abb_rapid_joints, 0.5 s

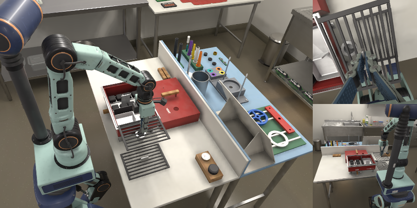R joints 0 1 3 128 -1 50 4, 362 18 995, 0 -1 -100, 0 -100 1, 5. Torso joints 338. Base. Camera 68 -723 1940, 30 65 -70, 93 -37 6
MoveAbsJ [-0.5,1.2,3.1,128.5,-0.7,50.4,4.2], vmax, fine, tool0;
g_MoveTo 5.3;
Set_torso [338.3];
Set_base [0.0,0.0,0.0];

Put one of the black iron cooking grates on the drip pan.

MoveAbsJ [-12.0,4.6,13.2,119.6,-1.2,56.0,25.9], vmax, fine, tool0;
g_MoveTo 0.0;
Set_base [0.0,0.1,0.0];
